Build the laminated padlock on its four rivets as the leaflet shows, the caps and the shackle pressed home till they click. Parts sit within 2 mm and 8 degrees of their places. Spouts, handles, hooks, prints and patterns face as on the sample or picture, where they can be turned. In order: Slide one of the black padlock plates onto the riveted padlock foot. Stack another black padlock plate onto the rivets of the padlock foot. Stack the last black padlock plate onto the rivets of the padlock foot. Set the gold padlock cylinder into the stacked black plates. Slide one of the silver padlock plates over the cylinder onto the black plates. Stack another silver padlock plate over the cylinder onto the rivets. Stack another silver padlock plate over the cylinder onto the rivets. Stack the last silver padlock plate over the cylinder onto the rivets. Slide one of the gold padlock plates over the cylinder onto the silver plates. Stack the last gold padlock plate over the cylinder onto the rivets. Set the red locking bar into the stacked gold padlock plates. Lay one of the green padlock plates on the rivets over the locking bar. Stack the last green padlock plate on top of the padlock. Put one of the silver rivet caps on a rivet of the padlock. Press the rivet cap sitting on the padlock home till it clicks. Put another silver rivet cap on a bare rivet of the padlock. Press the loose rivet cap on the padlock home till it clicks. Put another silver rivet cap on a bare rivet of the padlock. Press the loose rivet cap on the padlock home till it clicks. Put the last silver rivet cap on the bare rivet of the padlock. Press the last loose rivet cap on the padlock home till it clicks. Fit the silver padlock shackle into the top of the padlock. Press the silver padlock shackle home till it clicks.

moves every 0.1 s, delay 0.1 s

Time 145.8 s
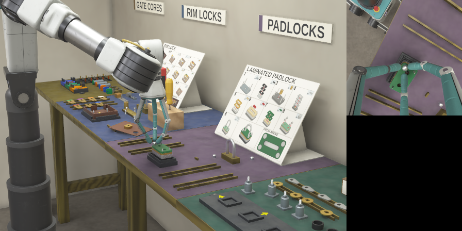C516 R482640683501600500589499545013t500487699i512507699m490506700e475565592

R499497502500500501500t500504500i496498500m505497500
R499499502t500504500i496498500m505497500
R499500501t500504500i496498500m505497500
R499502501t500504500i496498500m504498500
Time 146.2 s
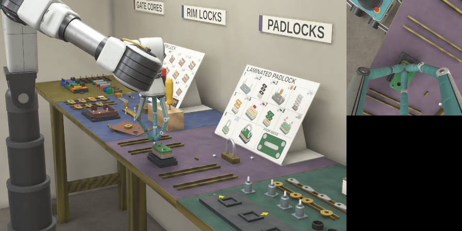C516 R482640683500600500589500545002t500492699i507504699m495503700e475565592

R499504500t500505500i496497500
R498507500t500501499i498499499m503498498
R498508500t500505498i493496497m508495496
R498509501m509494497
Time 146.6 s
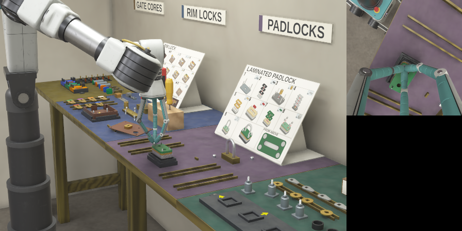C516 R482642683501600500590499545000t500494699i506503700m495503700e475566592

R498510500t500508498i489494496m512493496
R498512500
hold
hold
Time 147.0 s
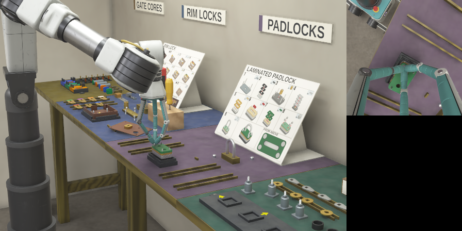C516 R482642683501600500589499545000t500494699i506503699m495503700e475566593

R497508500
R497503500
R497498500t500504498i493497497m508496497
R497494500t500498500i500500499m500500499
